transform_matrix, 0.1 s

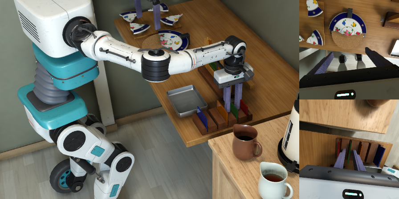R 419 -566 55, 0 0 -100, -96 28 0, 28. L 434 -21 183, 0 0 -100, 0 -100 0, 128. Base. Camera -470 -1482 1131, 40 67 -63, 82 -57 -9
right matrix: -0.276 -0.961 -0.001 0.419 -0.961 0.276 0.001 -0.566 0.000 0.002 -1.000 0.055; gripper: 0.028
left matrix: 1.000 0.000 0.000 0.434 0.000 -1.000 0.000 -0.021 0.000 0.000 -1.000 0.183; gripper: 0.128
base: 0.000 0.000 0.000

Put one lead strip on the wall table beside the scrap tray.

right matrix: -0.276 -0.961 -0.001 0.419 -0.961 0.276 0.001 -0.566 -0.001 0.001 -1.000 0.072
left matrix: 1.000 0.000 0.000 0.434 0.000 -1.000 0.000 -0.022 0.000 0.000 -1.000 0.183
